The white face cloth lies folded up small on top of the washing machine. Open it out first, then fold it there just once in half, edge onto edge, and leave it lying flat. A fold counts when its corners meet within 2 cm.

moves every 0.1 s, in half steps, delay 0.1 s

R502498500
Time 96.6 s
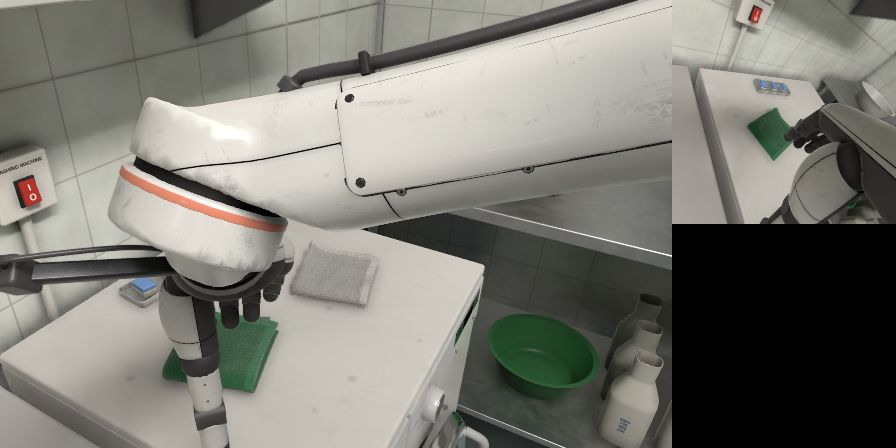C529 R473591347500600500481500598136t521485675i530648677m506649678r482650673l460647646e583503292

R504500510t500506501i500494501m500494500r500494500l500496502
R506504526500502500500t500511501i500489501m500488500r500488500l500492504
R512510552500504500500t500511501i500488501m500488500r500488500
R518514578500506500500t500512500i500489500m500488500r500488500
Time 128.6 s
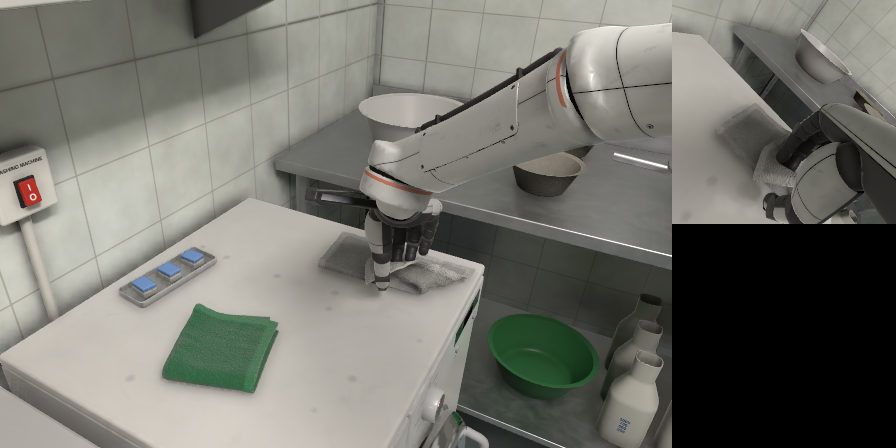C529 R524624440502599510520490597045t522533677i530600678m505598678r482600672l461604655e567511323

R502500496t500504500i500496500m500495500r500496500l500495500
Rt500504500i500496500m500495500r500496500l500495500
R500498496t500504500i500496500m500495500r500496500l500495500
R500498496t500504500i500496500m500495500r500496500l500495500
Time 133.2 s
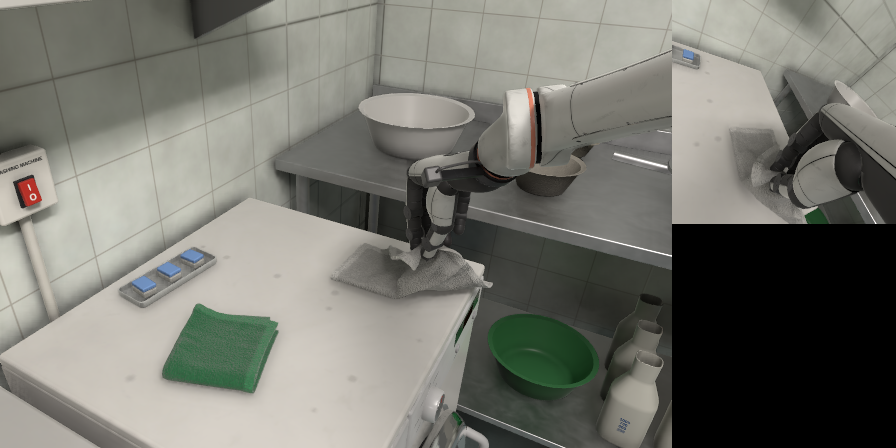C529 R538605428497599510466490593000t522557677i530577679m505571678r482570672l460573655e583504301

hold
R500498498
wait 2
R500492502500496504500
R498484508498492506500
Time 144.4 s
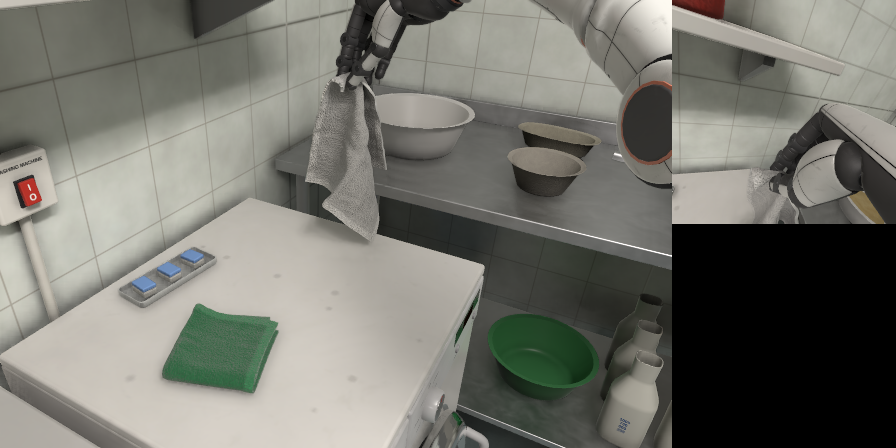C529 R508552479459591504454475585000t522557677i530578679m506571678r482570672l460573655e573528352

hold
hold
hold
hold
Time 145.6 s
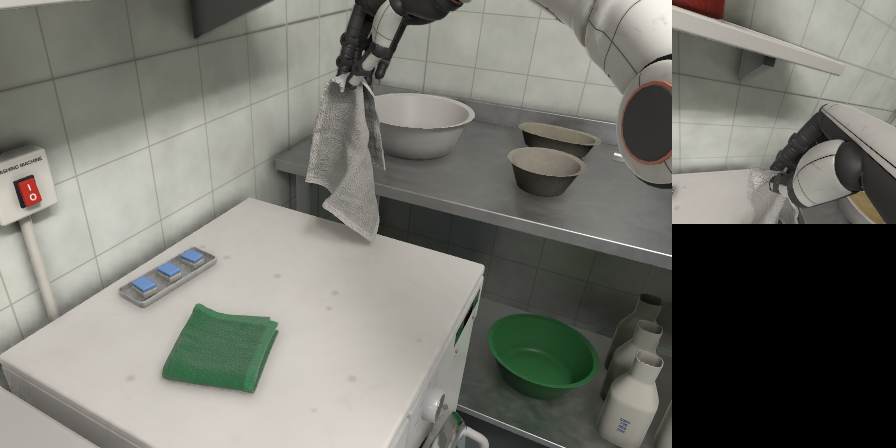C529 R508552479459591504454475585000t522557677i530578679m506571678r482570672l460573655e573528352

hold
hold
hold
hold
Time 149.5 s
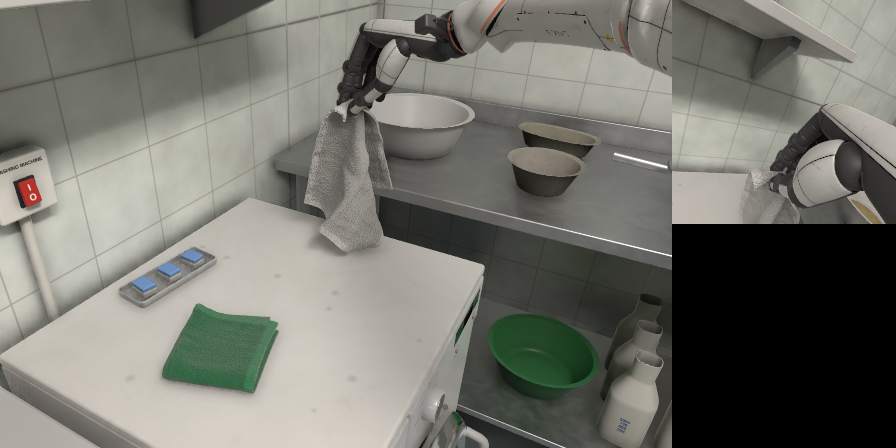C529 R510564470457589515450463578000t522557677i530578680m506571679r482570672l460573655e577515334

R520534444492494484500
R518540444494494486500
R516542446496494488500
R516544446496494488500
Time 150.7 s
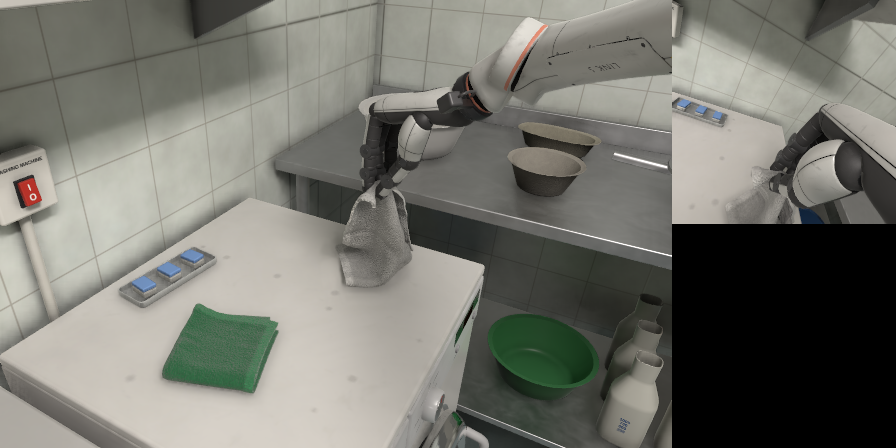C529 R519586442476597507437479575000t523557677i530578680m506571679r482570672l460573655e580507318

hold
hold
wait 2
R502502492500500498500
R500506482502498498500
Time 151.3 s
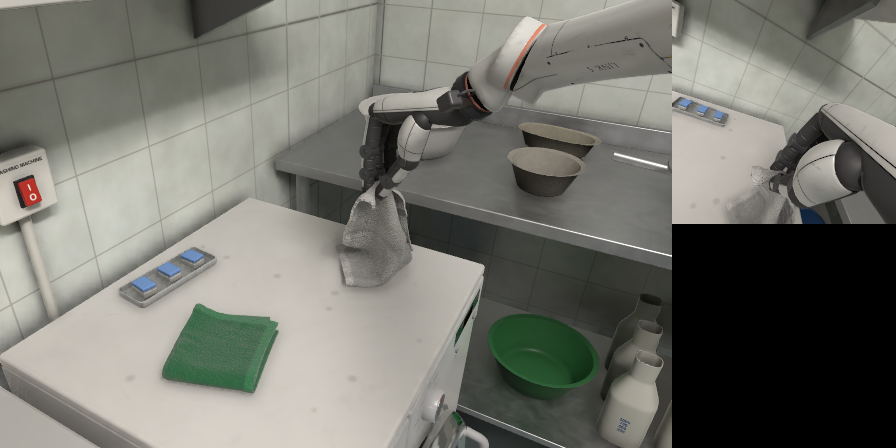C529 R519586442476597507437479575000t523557677i530578680m506571678r482570672l460573655e580507318

R496512468504496496500
R494516456504496494500
R494522448504496492500
R496526446504494492500
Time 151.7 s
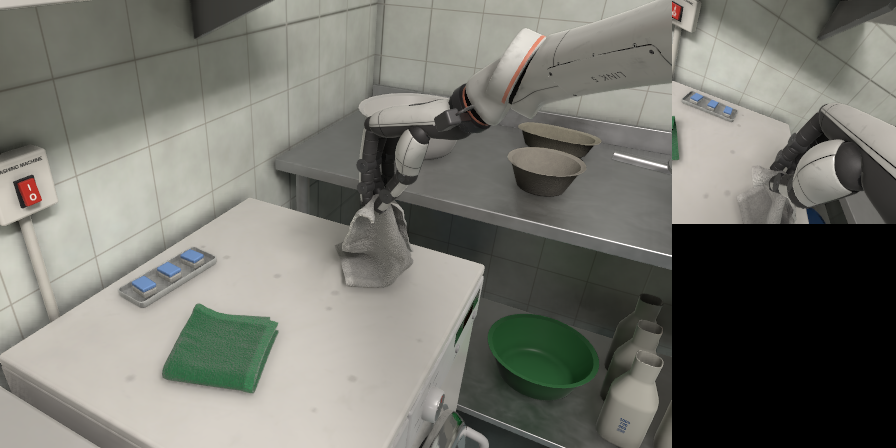C529 R518590434480598509434480572000t523557677i530578680m506571679r482570672l460573655e581505311

R502528446504492492500
R508530450502492494500
R514532452502492496500
R520534454502490496500
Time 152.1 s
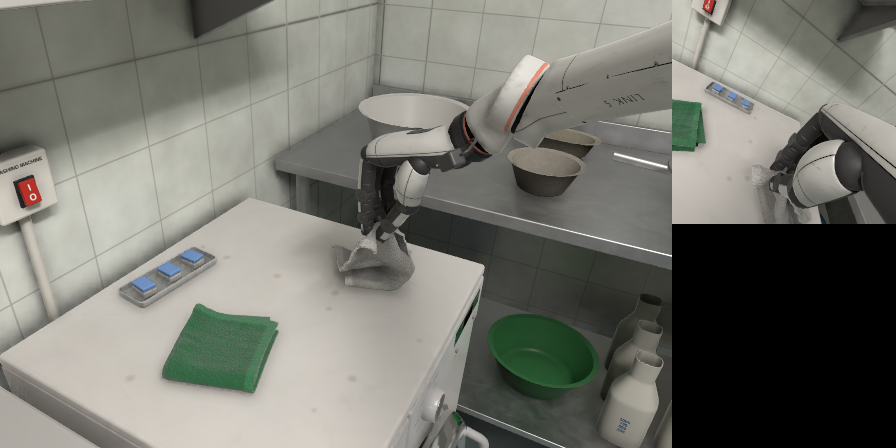C529 R520597423484598511429481568000t523557677i530578680m506571679r482570672l460573655e582504304

R522532458500492496500
R518530462500492496500
R514522472500494496500
R510512482
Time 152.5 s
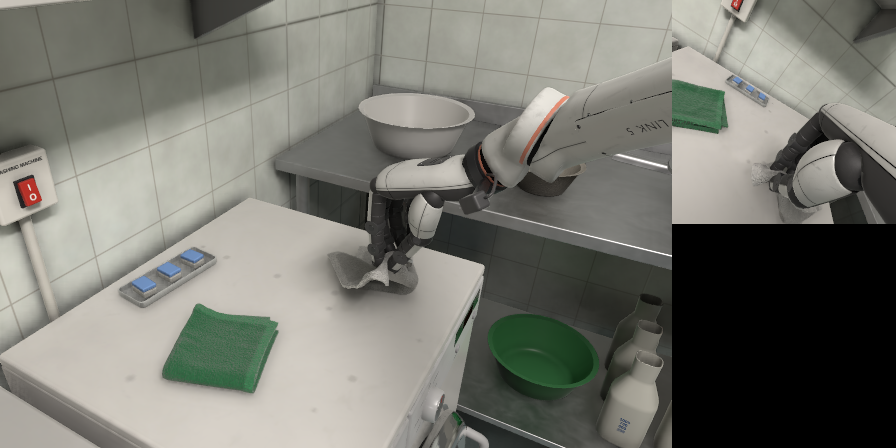C529 R523604414486598512425482563000t523557677i530578680m506571678r482570672l460573655e584503299

R506504492500498498500
R502500498
hold
R500500498498500500500
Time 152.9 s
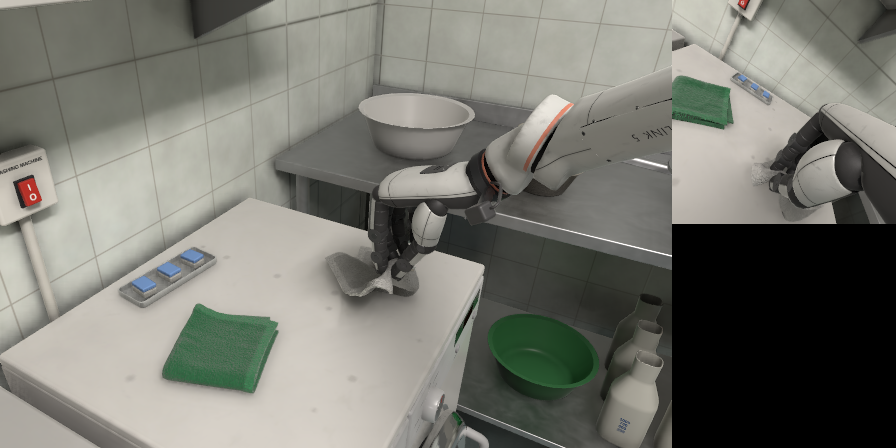C529 R524605414487598512424482563000t523557677i530578680m506571678r482570672l460573655e584503299

hold
R502498500
hold
hold
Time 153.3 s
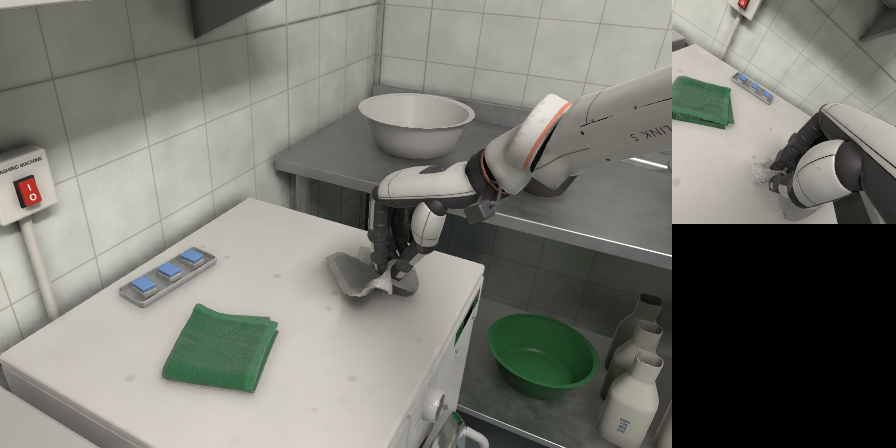C529 R524605414487599511424483563000t523557677i530578680m506571678r482570672l460573655e584503299

hold
R504504494
R508514486500504500500
R514526476500506500500
R518536468500508498500
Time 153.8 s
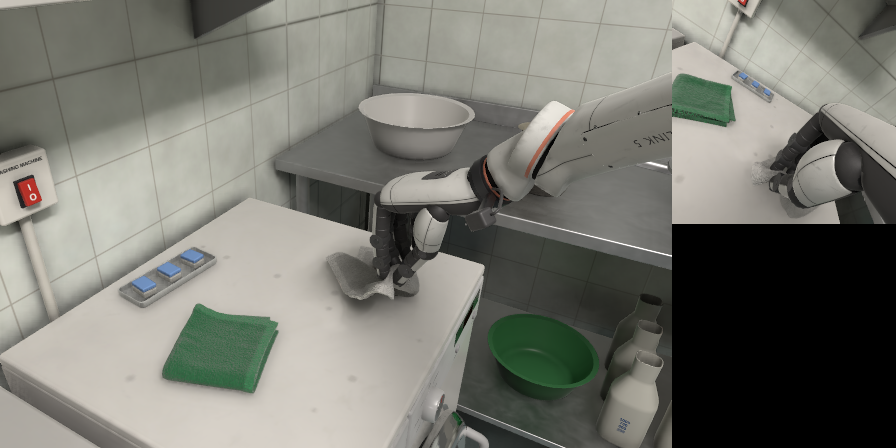C529 R525608411487599511426483565000t523557677i530578680m506571678r482570672l460573655e584503297

R520542468498508498500
R516546468498508498500
R514546474498506498500
R510542480498506498500
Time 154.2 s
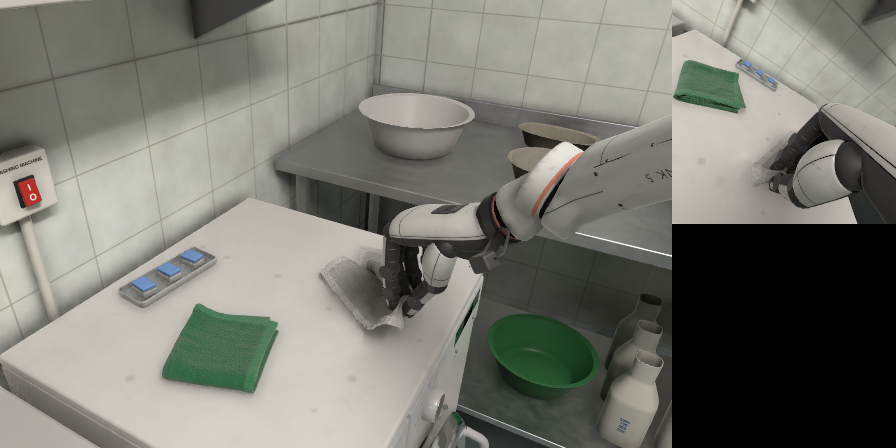C529 R529618405489599511430484569000t523557677i530578680m506571679r482570672l460573655e585503295

R508530488498504498500
R506518492
hold
hold
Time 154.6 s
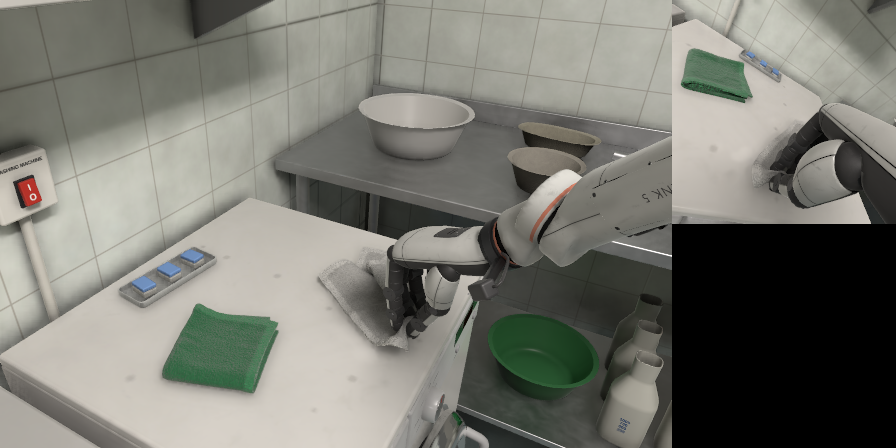C529 R530623403490599510431486571000t523557677i530578680m506571679r482570672l460573655e584503296

hold
R500500498t502531487i498482493m501494496r500504501l500503500
Rt500507495i499501497m500512499r500510500l498512501
Rt499478499i499519500m500524500r499533501l499531501
Rt499470501i499524500m500529501r500528500l500532500
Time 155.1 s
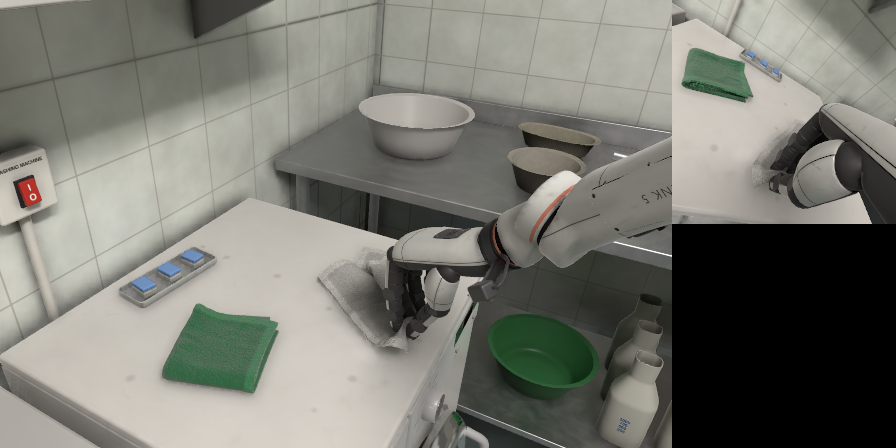C529 R530623403490599510431486571005t522556675i530583678m506582678r482583673l459587657e584503296

Rt500464501i499521499m500521500r501518499l501519499
Rt500482500i500515498m500516499r501512499l502511498
Rt500494499i501508499
Ri501504500m500505500
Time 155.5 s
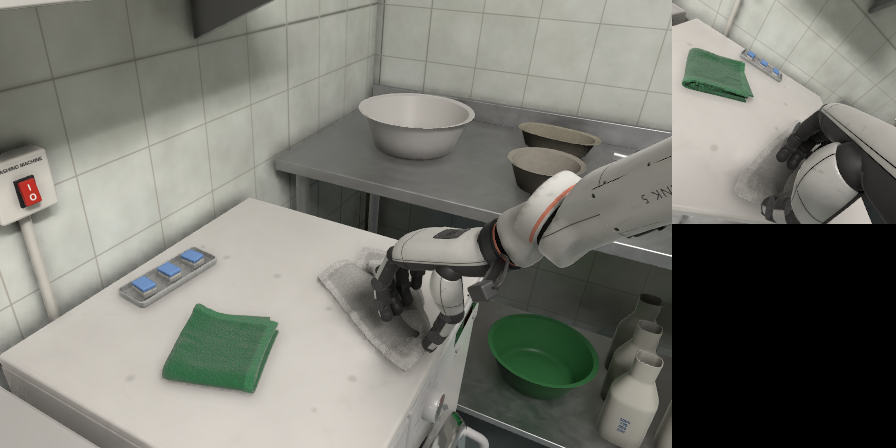C529 R530623403490599510431486571061t522524676i529606677m506605678r483605673l460609655e584503296

Rt500501500
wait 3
R502498498
R504498494
R510498488500500498500
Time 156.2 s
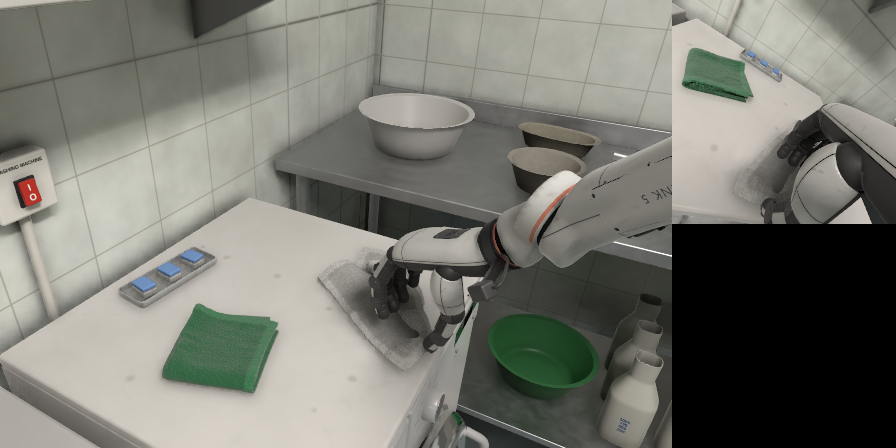C529 R530623402490599510431486571063t522525676i530608678m506608678r483609673l461611655e584503295

R514500482498500498500
R518500476498500498500
R520498474498500498500
R520492474496500496500
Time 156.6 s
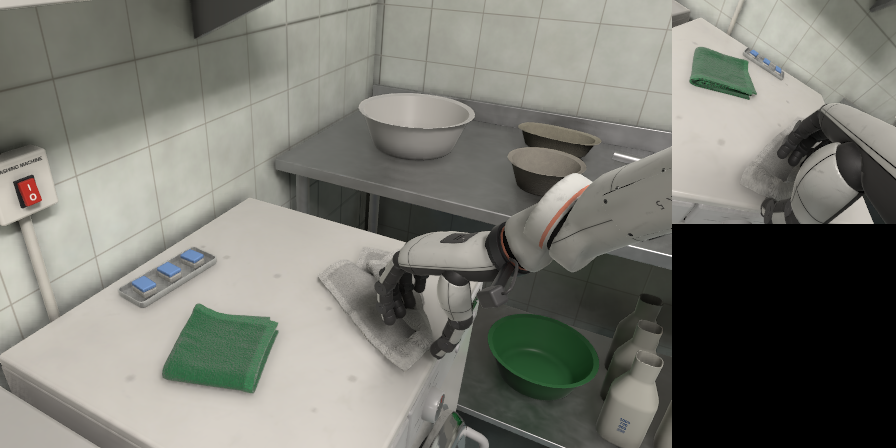C529 R533623398491599509431487571062t522525676i530608678m506608678r483609673l461611655e586503290

R516484478494502496500
R512472488494504494500
R508458502492510494500
R506452518492518494500
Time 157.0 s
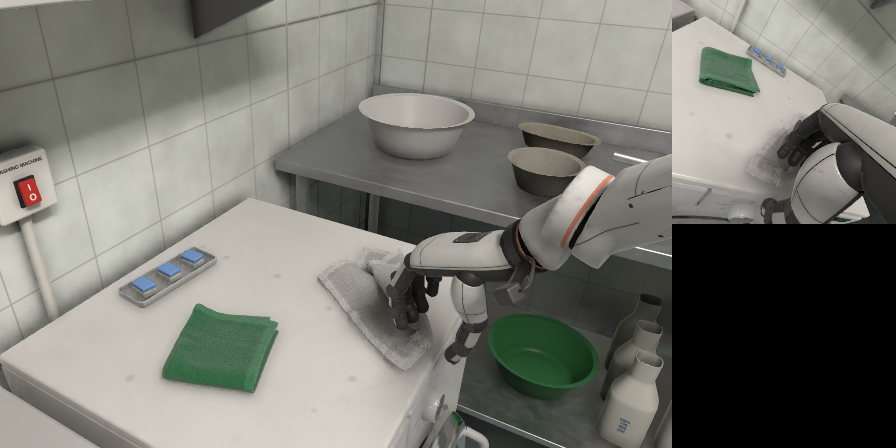C529 R536618394495600506432492573062t522525676i530608678m506608678r483609673l461611655e587503284

R508456530496526496500
R508462538498530498500
R510472544498532498500
R514482550498534498500
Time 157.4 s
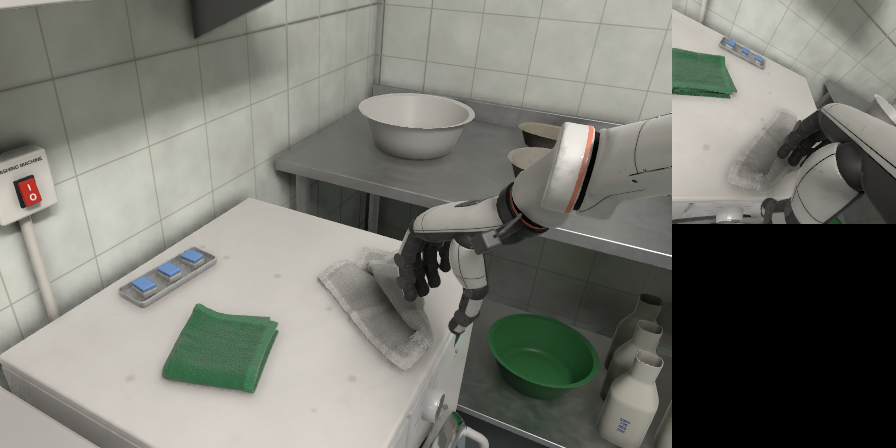C529 R538609401498600503448497585062t522525676i530608678m506608678r483609673l461611655e588503284

R516490552500534500500
R516494552500534500500
R516496552500534498500
R516494554500534498500
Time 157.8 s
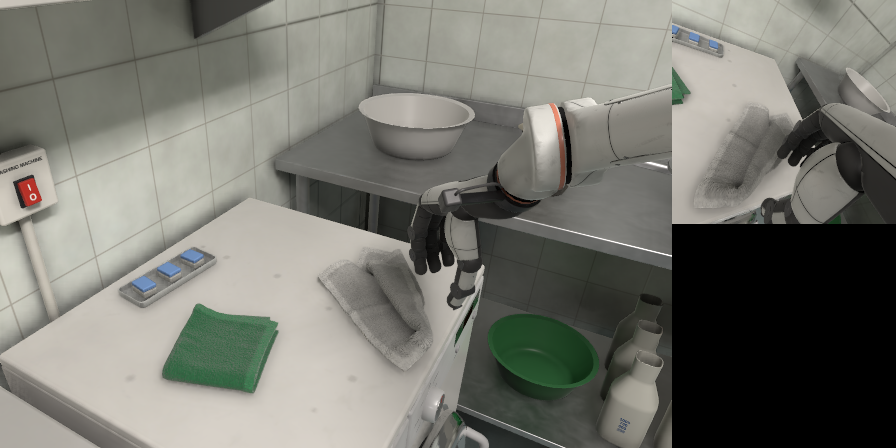C529 R542607413498600501472498596062t522525676i530608678m506608678r483609673l461611655e585503292

R518494554500532498500
R518494554500532498500
R516494548500532498500
R512496538500526498500
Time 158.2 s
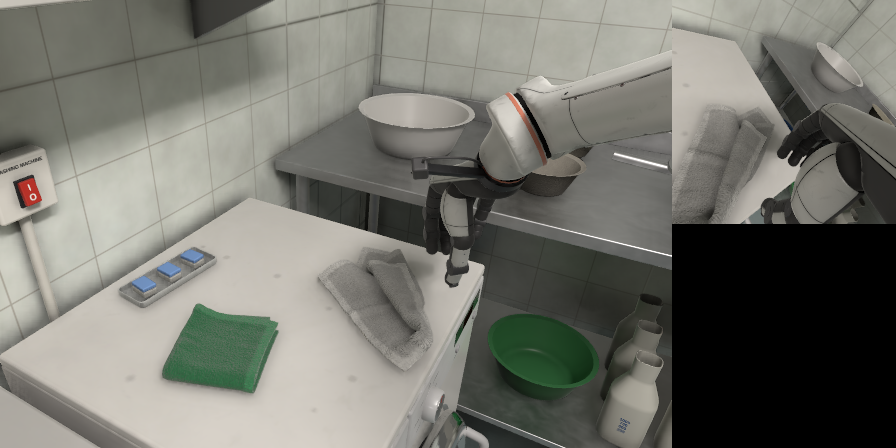C529 R545606424499600500497500600062t522525676i530608678m506608678r483609673l461611655e582504301

R508498526500516500500
R506500514502508500500
R504498504
hold
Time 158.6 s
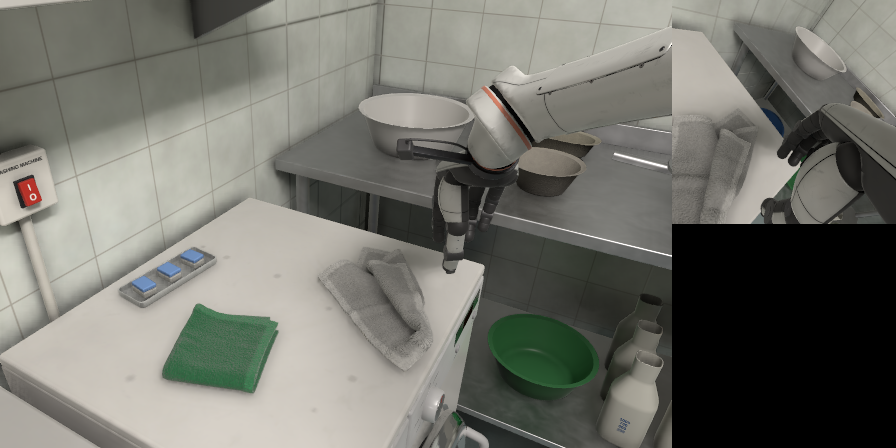C529 R547606430499600500508500600062t522525676i530608678m506608678r483609673l461611655e581504304

hold
hold
R490502506t500502500r500498500l500498500
R478508514502498500500t500510499i500496500m500498500
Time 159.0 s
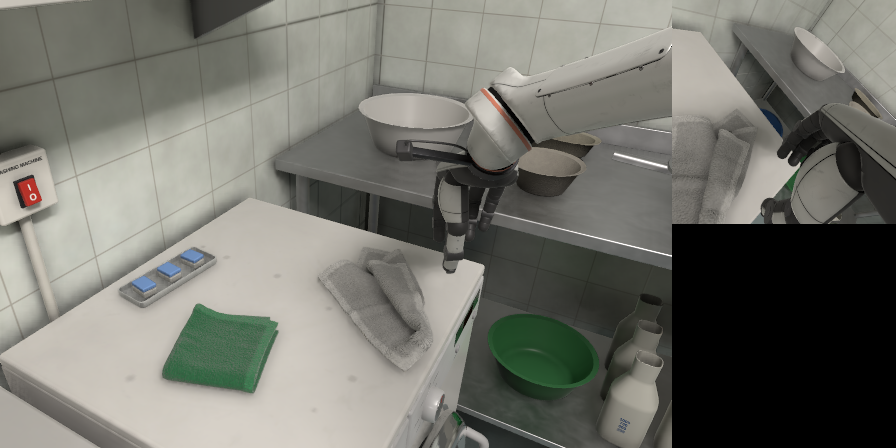C529 R547606430500600501508500600062t522525676i530608678m506608678r483609673l461611655e581504305

R456518528506494498500t500502500i500499500m500499500
R440524540510490500500t500509499i500495500m500497500
R428528546512488500500t500496501i500500501m500499500
R432526544512490500500
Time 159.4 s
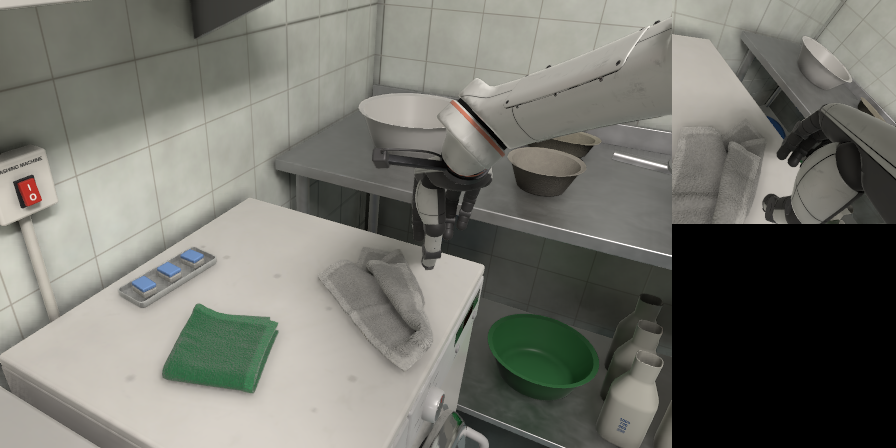C529 R536611437500600505503495600052t522532676i530605678m506606678r483607673l461610655e576507315

R448520534508492502500i500502500
R470512520506496502500
R488502508
hold
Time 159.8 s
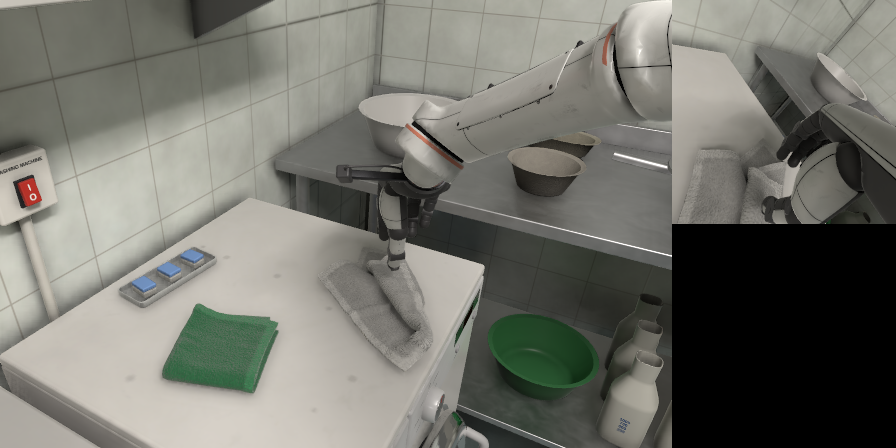C529 R526615444500600510498490600058t522527677i530606678m506606678r483607673l461610655e572509320

hold
hold
hold
R500512500t500503500i500497500m500498500r500497500l500496500
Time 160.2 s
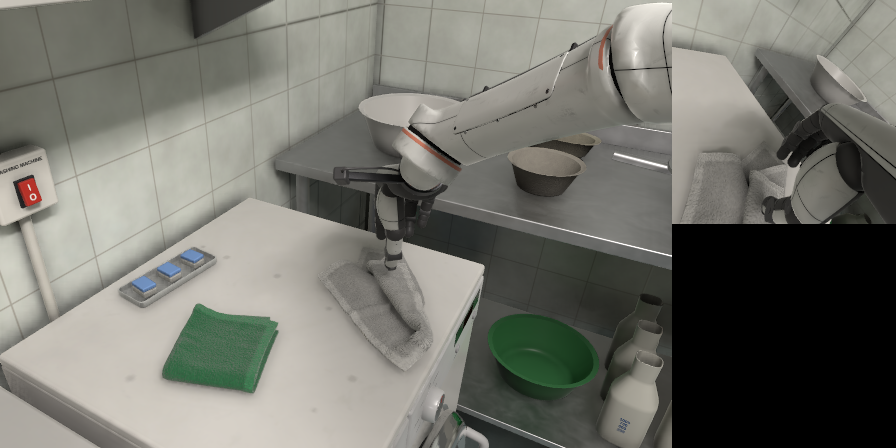C529 R526615444500599510498490599058t522527677i530606678m506606678r483607673l461610655e572509320

R498528500t500506500i500495500m500495500r500495500l500494500
R498540498l500494500
R498538498t500505500i500495500m500495500r500495500l500494500
R498528498t500504500i500495500m500495500r500495500l500495500
